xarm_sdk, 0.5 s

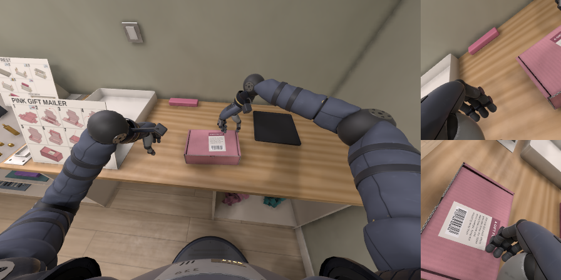R 590 -95 923, -6 -23 -97, 22 94 -24, 42, tips 15 18 125, 21 75 125, 4 75 125, -12 76 121, -27 78 110. L 456 206 972, 0 1 -100, -100 0 0, 42, tips 15 -18 124, 22 -75 126, 4 -75 125, -12 -76 121, -28 -78 109. Base. Head 0 49. Camera 128 0 1377, 66 0 -75, 0 -100 0
right.set_servo_cartesian([590.1, -94.9, 922.9, -165.9, -0.4, 166.6])
right.set_gripper_position(371)
right.move_thumb(14.9, 18.1, 124.7)
right.move_index(20.9, 74.7, 124.9)
right.move_middle(3.7, 75.2, 125.1)
right.move_ring(-12.4, 75.7, 121.5)
right.move_little(-27.3, 78.1, 109.5)
left.set_servo_cartesian([455.6, 205.6, 972.1, -179.8, 0.3, -89.8])
left.set_gripper_position(370)
left.move_thumb(15.0, -18.4, 124.2)
left.move_index(21.7, -75.4, 125.8)
left.move_middle(4.1, -74.9, 125.1)
left.move_ring(-12.3, -75.7, 121.3)
left.move_little(-27.8, -78.0, 109.0)
base.move(0.0, 0.0, 0.0)
head.move(-0.1, 48.6)

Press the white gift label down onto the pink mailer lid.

right.set_servo_cartesian([597.1, -86.7, 889.5, -166.0, 0.0, 166.4])
right.set_gripper_position(372)
right.move_thumb(15.1, 18.1, 124.8)
right.move_index(20.9, 74.8, 124.8)
right.move_middle(3.9, 74.5, 125.6)
right.move_little(-27.4, 78.7, 109.6)
left.set_servo_cartesian([455.5, 205.3, 972.1, -179.9, 0.3, -89.8])
left.set_gripper_position(369)
left.move_thumb(14.6, -18.4, 124.2)
left.move_index(21.9, -75.4, 126.1)
left.move_ring(-12.7, -75.0, 121.2)
left.move_little(-27.8, -78.1, 109.0)
